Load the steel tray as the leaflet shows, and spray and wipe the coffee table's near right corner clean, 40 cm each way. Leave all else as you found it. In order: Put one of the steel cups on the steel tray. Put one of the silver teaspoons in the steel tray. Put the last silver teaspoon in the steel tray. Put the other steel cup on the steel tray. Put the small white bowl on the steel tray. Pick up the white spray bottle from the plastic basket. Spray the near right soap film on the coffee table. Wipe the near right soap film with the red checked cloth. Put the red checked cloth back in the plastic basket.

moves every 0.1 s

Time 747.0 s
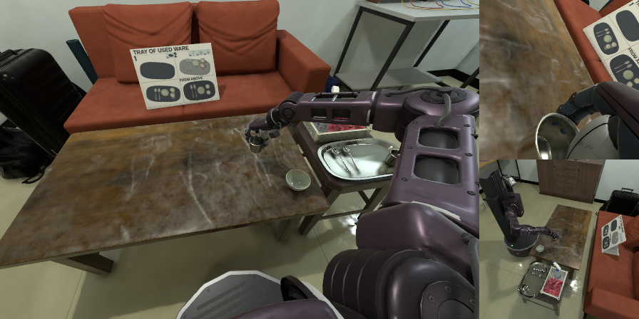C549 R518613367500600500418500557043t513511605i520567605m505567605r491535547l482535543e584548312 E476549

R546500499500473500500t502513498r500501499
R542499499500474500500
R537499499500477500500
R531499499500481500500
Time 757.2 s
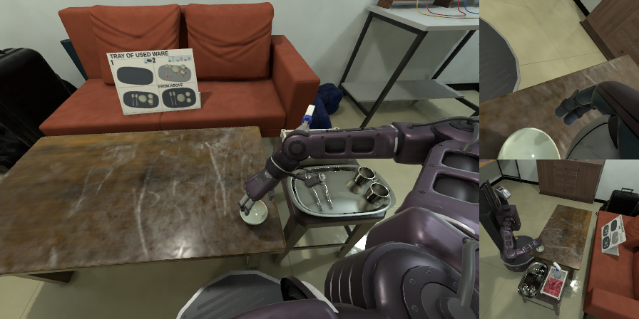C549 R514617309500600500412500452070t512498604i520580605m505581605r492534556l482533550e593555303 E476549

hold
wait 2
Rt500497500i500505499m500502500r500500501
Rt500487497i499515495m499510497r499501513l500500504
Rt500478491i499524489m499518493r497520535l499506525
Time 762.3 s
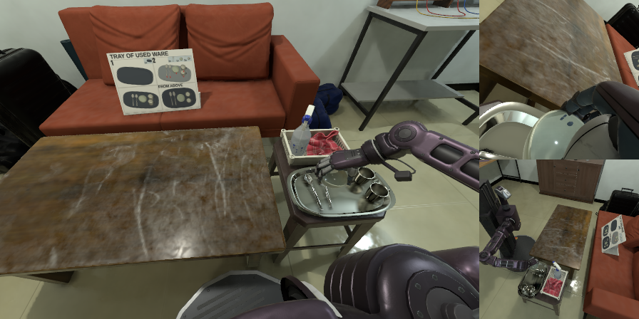C549 R574613329499600500403499526073t513493604i518577605m503580605r489582602l476578591e612559263 E476549

R559512518500521499500e501504492
R547521515500517499500l501494502e499508500
R534529511500513498500e499506506
R518532506e498504508
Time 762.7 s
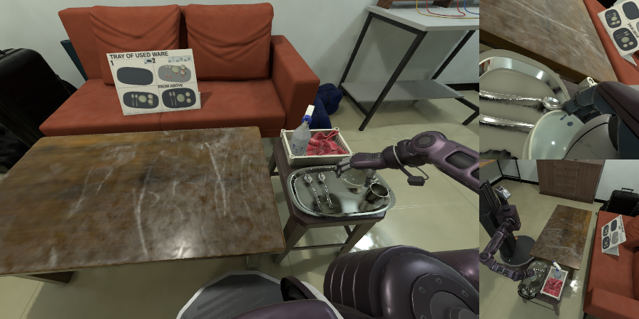C549 R592623334499600499412500547074t513493604i517577605m503580605r489582602l476577591e612560262 E476549

R507530502t498524503l501497501e498505508
R501516501501500499500
hold
hold
hold
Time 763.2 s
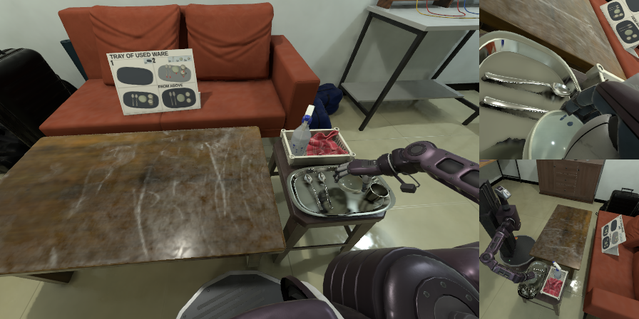C549 R593629335500600500412500547074t513493604i517577605m503580605r489582602l476577591e612562264 E476549

R499505500
R499509500
R499509500
R499506500
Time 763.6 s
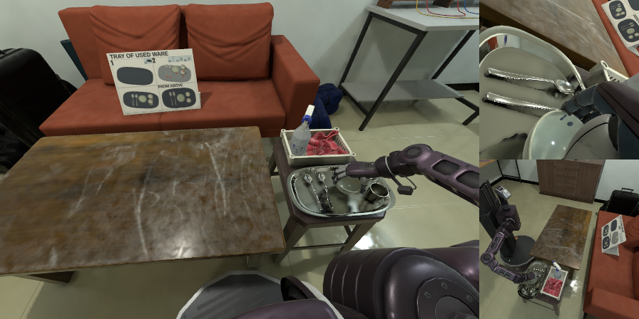C549 R593632335500600500412500547074t513493604i517577605m503580605r489582602l476577591e612563266 E476549

R500503500
R500501500
hold
hold
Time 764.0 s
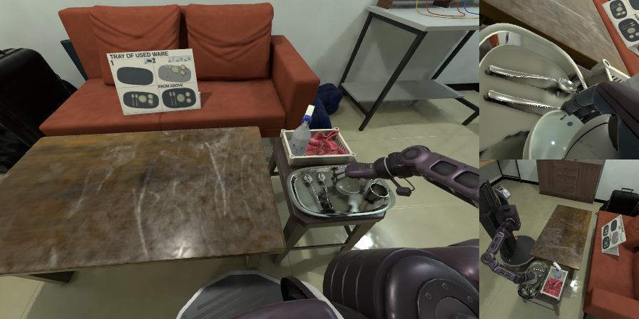C549 R593633335500600500412500547074t513493604i517577605m503580605r489582602l476577591e612563266 E476549

Rt499512502i500495500m500495500r501498500l500499500
Rt500501500i500500501m500499500r499500500l500499500
Rt500498499i500502500m500502500r500502500l500502499
Rt500495498i500504500m500505500r500504500l500504499
Rt500492496i500512498m500514497r501513497l499511495
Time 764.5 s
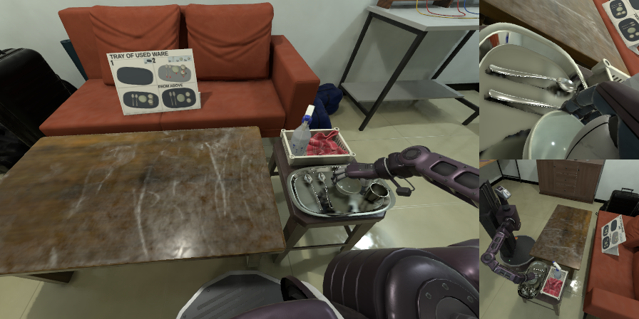C549 R593634335500600500412500547079t513490603i518580605m503582605r489584602l476579590e612563266 E476549

Rt499486492i500521493m500515496r500514496l500516490
Rt498491495i500515494m500511496
Rt500499499i500507496
Ri500500499l500505496
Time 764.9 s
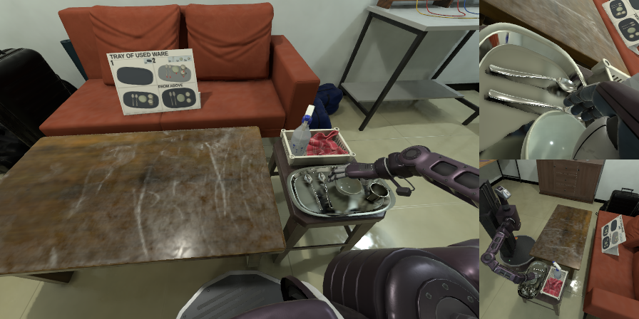C549 R593633335500600500412500547081t512478597i518597600m503597601r489597598l477592583e612563266 E476549

Rt501503502l500503498
Rt501501501l499503498
Rl500501499
hold
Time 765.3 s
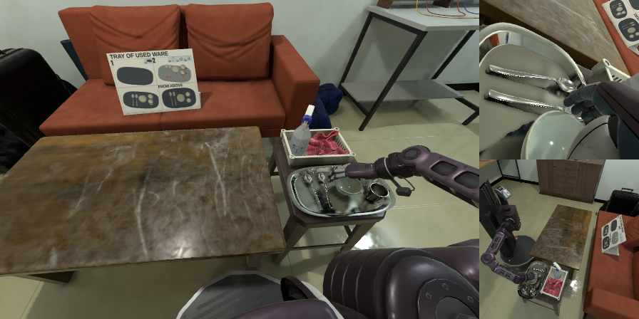C549 R593633335500600500412500547081t513482599i518596600m503597601r489598598l476595580e612563266 E476549

R499493500
R499482500t499500500
R499472499
R499465500
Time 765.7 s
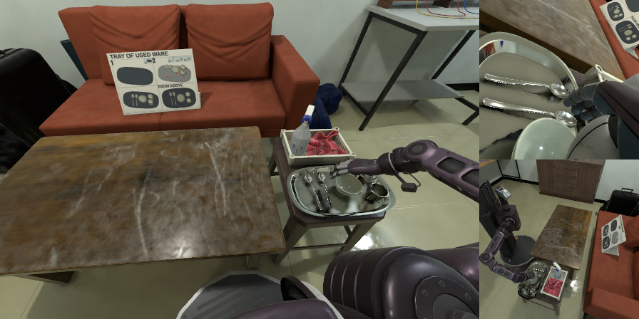C549 R593627335500600500412500547081t513482599i518596600m503597601r489598598l477595580e612562264 E476549

R499463500
R499465500
R499474500
R500488500
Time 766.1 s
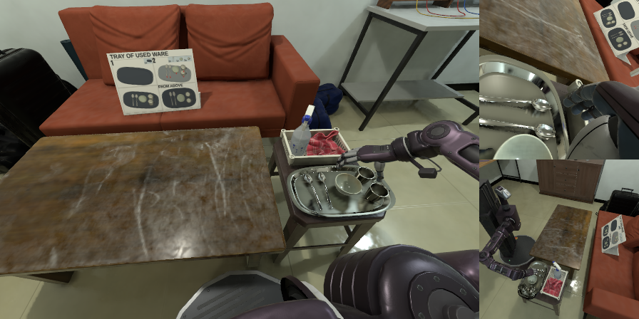C549 R593613335500600500412500547081t512482599i518596600m503597601r489598598l477595580e613559261 E476549

hold
hold
hold
R499500500500501500500
R500500502500503500500
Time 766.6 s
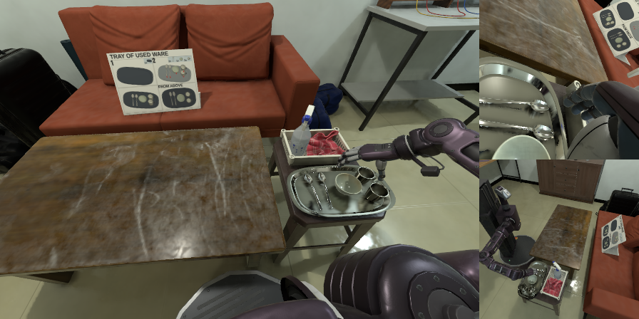C549 R593612335500600500412500547081t512482599i518596600m503597601r489598598l477595580e613559261 E476549

R501501505499507499500
R503503509498511499500
R505504513498516499500
R507505516499520499500
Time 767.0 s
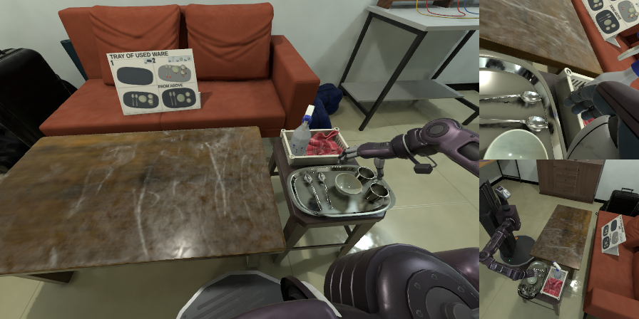C549 R594614338501600498420502561081t512482599i518596600m503597601r489598598l477595580e613558262 E476549

R508505520499524500500
R508505523500527501500
R509505526502530503500
R509503529505531505500
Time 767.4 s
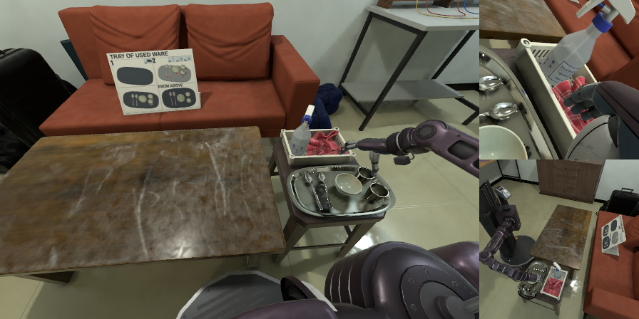C549 R598616348498600497449501586081t512482599i518596600m503597601r489598598l477595580e612557266 E476549

R509501532507532507500
R507500533509532510500
R504497533512531513500
R501494532514528516500
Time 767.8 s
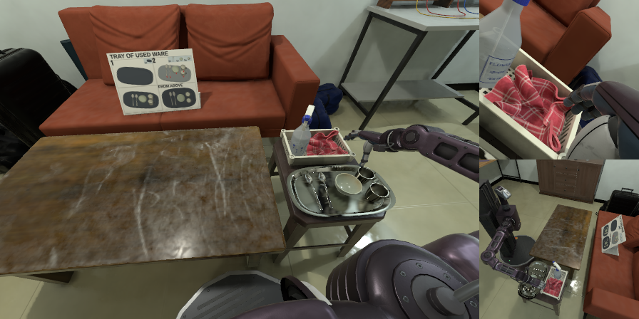C549 R601616362485598513495486599081t512482599i518596600m503597601r489598598l477595580e611555270 E476549

R498492531516524520500
R494490529517520524500
R490488526516516526500
R485487521515512528500
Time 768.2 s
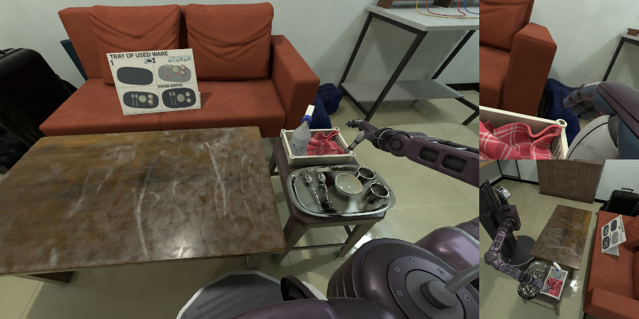C549 R598612375462583541532470590081t512482599i518596600m503597601r489598598l477595580e609556276 E476549

R482487515514507530500
R479487510513502531500
R476489504510499532500
R477490501507497531500
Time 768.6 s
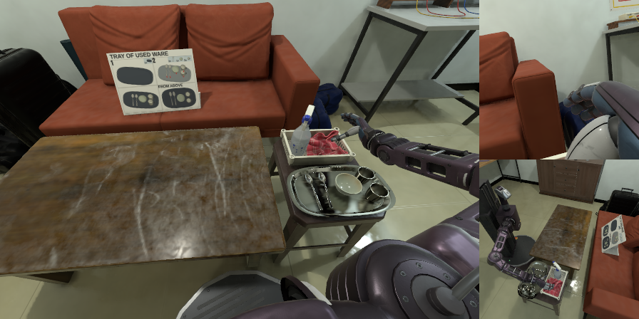C549 R589605381435550556550473582081t512482599i518596600m503597601r489598598l477595580e608557280 E476549

R479491497505494529500
R480492494503493526500
R482494493502492524500e496500510
R485495493501492521500e496500511
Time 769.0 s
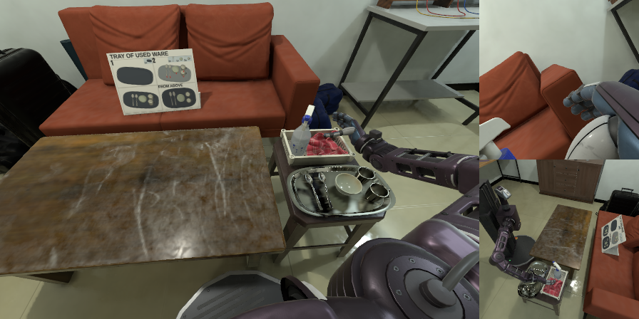C549 R580601379416518551550489586081t512482599i518596600m503597601r489598598l477595580e606558284 E476549

R488497493500493517500e496501507
R491497494499495512500e498502504
R493498495499496508500
hold
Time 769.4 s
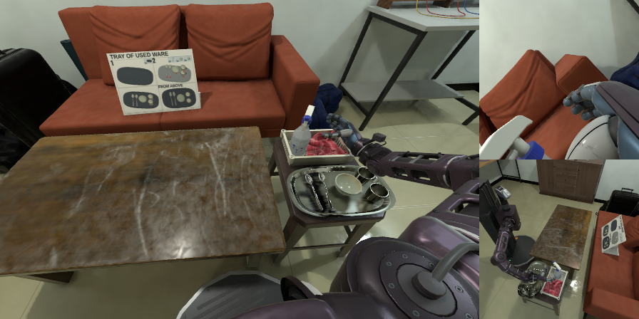C549 R576600376410501544544499590081t512482599i518596600m503597601r489598598l477595580e605558286 E476549

R498500499500499502500
R499499500
R500499500500500500500
R500499500
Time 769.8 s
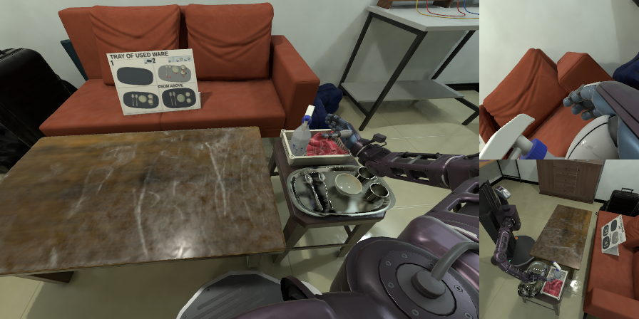C549 R576600376410500543543500590081t512482599i518596600m503597601r489598598l477595580e605559286 E476549

R495499502t500507503i500493504m500490504r500490504l500492506
R484499506t500508504i500491506l500491506
R476499510500501499500i500491505m500496503r500496503l500496503
R475500512t500506502i500496502m500497501r500496501l500497502
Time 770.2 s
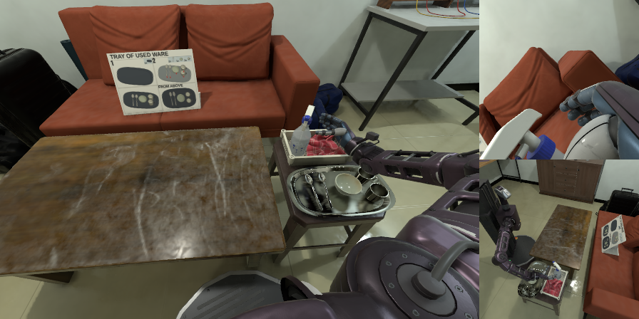C549 R570600378410500543543500590081t512488603i518589604m503589605r489589602l477587586e604559288 E476549

R477500511t501501501i500501500
R481500509t501507502i500499500m500495501
R486499506t500499500m500499500
Rt500501500
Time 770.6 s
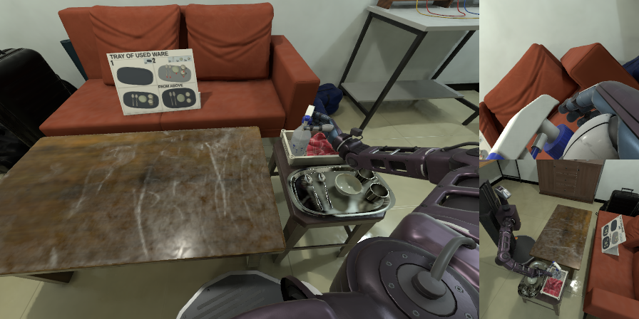C549 R563600382410500544544500590081t513493604i518587605m503586605r489587602l477586587e602560292 E476549

R497499500t500499500
hold
hold
Rt500509500i500488500m500490500r500490500l500493504
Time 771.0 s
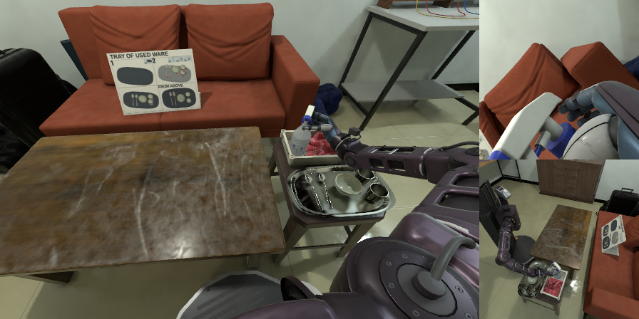C549 R562600382410501544544500590081t513492604i518587605m503587605r489587602l476586587e601560292 E476549

Rt500511500i500486500m500487500r500487500l500491504
Rt500512500i500487500m500487500r500487500l500491504
Rt500511499i500494500m500488500r500488500l500492502
Rt499500500i500493500m500499500r500494500l500491501
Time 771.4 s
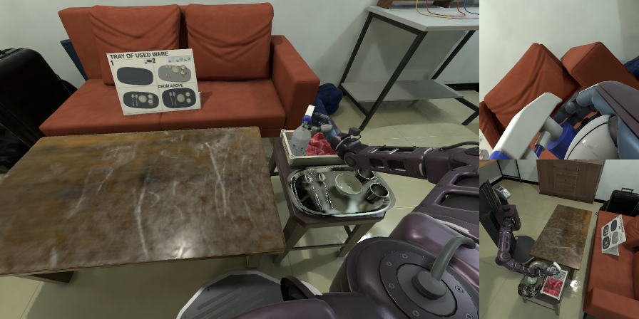C549 R562600382410501544544500590058t513503604i518571605m503574605r489571602l477574592e601560292 E476549

Rt500504500i500498500r500496500
Rt500510501i500497500m500499500r501500500
Rt500515500i500496500m500497500
Rm500496500
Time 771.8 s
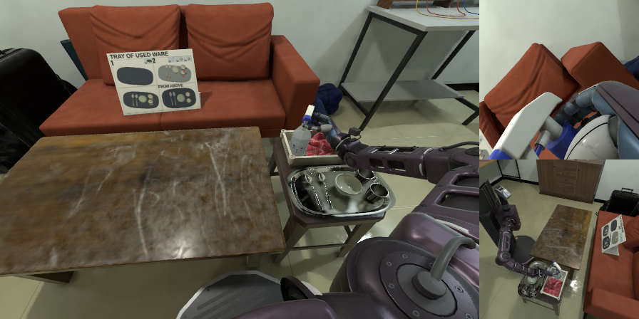C549 R562600382410501544544500590055t514504605i518568605m503576605r489572602l476569592e601560292 E476549

Rt499513500i500495500m500494500r500498500
Rl500499500
hold
Rm500494499
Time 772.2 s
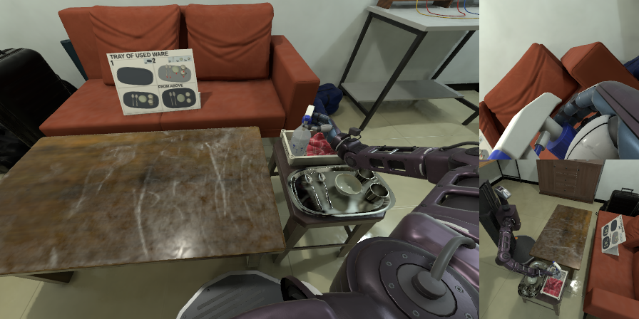C549 R562600382410500544544500590054t513505605i518568605m503575606r489572602l476568592e601560292 E476549

R500496500t500512499
R499485500
R499472500
R499462499
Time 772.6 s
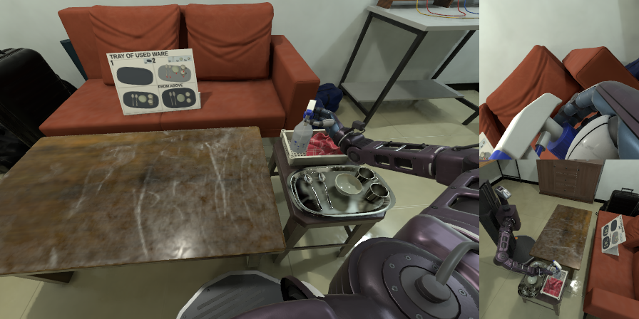C549 R562592382410501544544500590054t513505604i518568605m503575605r489572602l476568592e603558289 E476549

R498458500
R495457504
R489463511
R480476520501499500500
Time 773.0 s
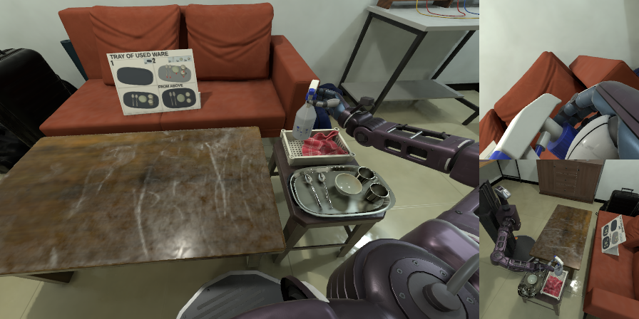C549 R559576386410501543543500590054t513505604i518568605m503575605r489572602l476568592e606556285 E476549

R473488527
R470495530
R470498530500500500500
R470500531e476499533
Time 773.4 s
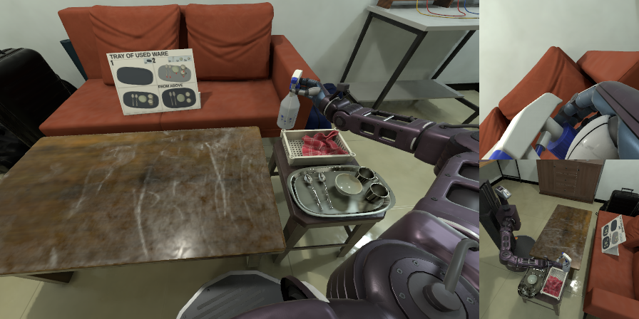C549 R546575398409501542542500591054t513505604i518568605m503575605r489572602l476568592e598557297 E476549

R471500531500500500500
R471501531
R473508528500500500500
R475517525
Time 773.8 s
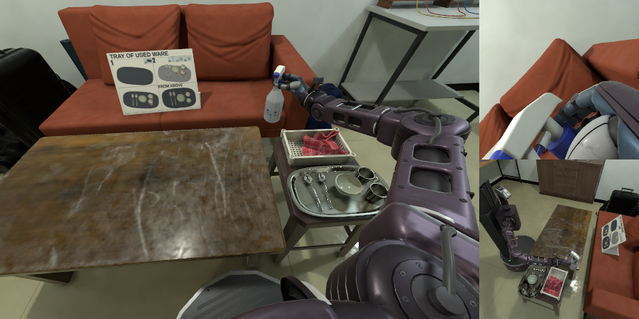C549 R534577411409500541541500591054t513505604i518568605m503575605r489572602l476568592e586558310 E476549

R481525520
R489532511
R496533504
R499530500
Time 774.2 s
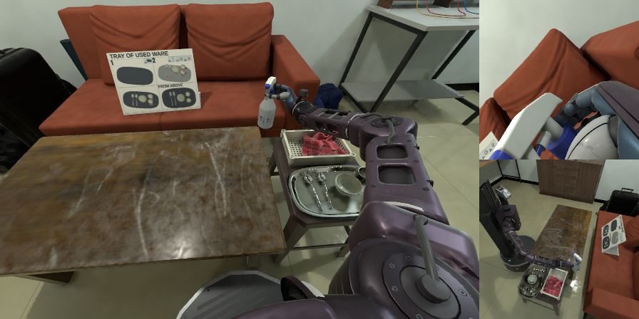C549 R530591415409500542542500591054t512505604i518568605m503575605r489572602l476568592e575564317 E476549

R500521499
R500510498t502512500
hold
hold
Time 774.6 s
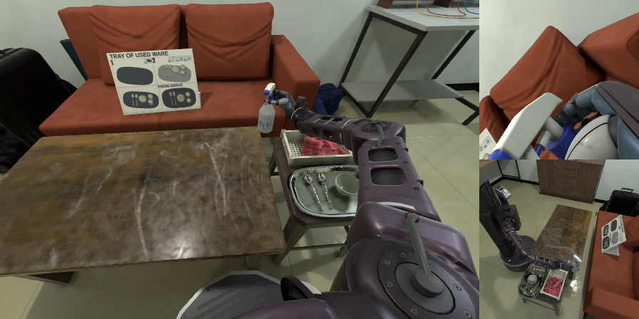C549 R530595415409500542542500591054t513505605i518568605m503575605r489572602l476568592e573568318 E476549

hold
hold
hold
hold
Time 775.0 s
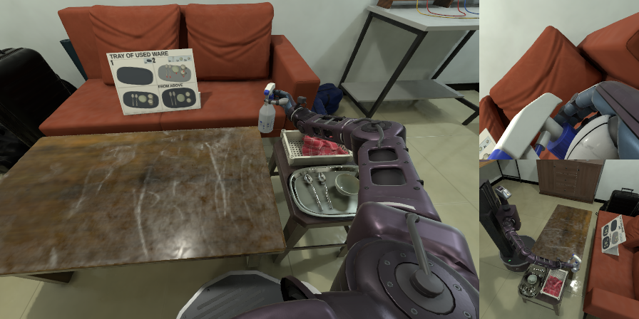C549 R531595415409501542542500591054t513505605i518568605m503575605r489572602l476568592e573568318 E476549

R500497499
hold
hold
hold
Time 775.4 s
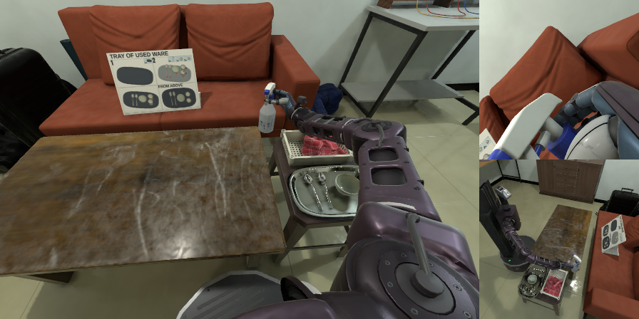C549 R531595415409501542542500591054t513505605i518568605m503575605r489572602l476568592e573567318 E476549

hold
Rt500512500m501495500r501498500
Rt500514500i500495500m501494500
Rt500522498i500491499m501492499r501497500
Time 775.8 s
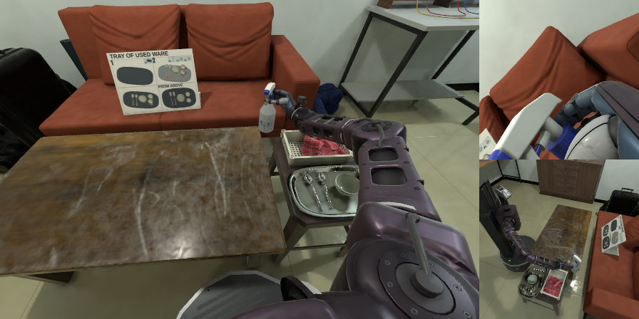C549 R531595415409501542542500591053t513506605i518568605m503575605r489572602l476568592e573567318 E476549

Rt501523497i499490499
Rt501523497i499489499m500490499r500496500l501499500
Rt502522496i500487498m500489499r500496500l501497500
Rt502522496i500486497m500488498r501495499l500496500
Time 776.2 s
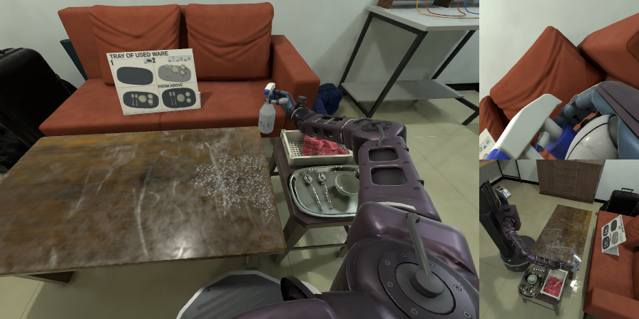C549 R531595415409501542542500591046t512510605i517565605m503572605r489569602l477566592e573567318 E476549

hold
Ri500488498r501496499
R496499496501503500500t501511499i500495500m500496500r500499500l500501500
R490498490501509500500t500499500i500501500m500501500r500501501e510501495
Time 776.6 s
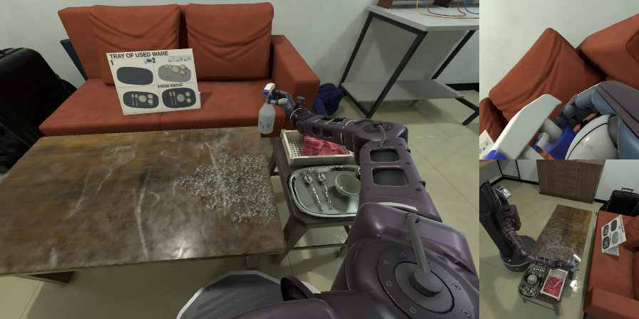C549 R530595414411500545545500589047t512509605i517565605m503572605r489568602l477565592e574568317 E476549

R484497485501513500500t500498500i500503500m500503500r500503501l501503500e512501493
R480496482500516500500r500502500l501503500
R480499481500517500500t501504500i500499500l500503500
R481500482500517499500t501509500i500495500m501497500l499500500
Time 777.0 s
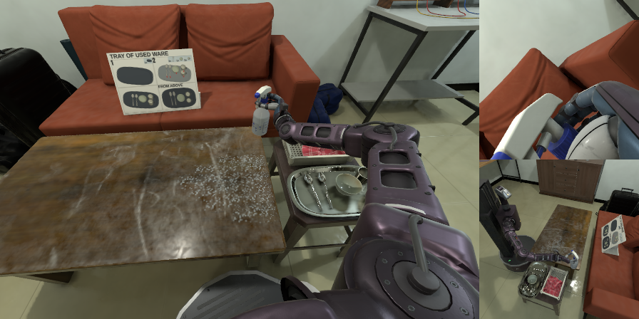C549 R522595408423500564564500577056t512503604i517568605m503576605r489572602l477568592e577568315 E476549

R483500485500515499500t501515500i500492500m501495500r501498500l500499500
R485500487500513500500t501517499i500491499m500494500r501497500
R490499491500509500500
Rr501497500
